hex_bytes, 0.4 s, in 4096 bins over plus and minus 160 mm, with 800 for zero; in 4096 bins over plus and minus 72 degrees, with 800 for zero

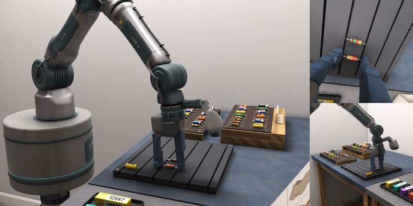R 64 380 852, 11 99 -5, 93 -12 -36, 49. Camera 394, 0 23 97, 100 1 0

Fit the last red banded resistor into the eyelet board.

7FC7FC7A6800800800870
